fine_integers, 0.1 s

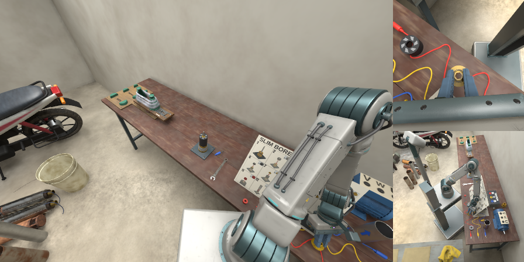R 102 -327 82, -51 -5 -86, -9 100 0, 16. Base. Camera 4 155 793, 68 4 -73, 6 -100 0
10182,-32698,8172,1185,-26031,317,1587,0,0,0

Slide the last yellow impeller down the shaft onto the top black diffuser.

13796,-29052,10458,1913,-25944,509,0,-2,0,-1
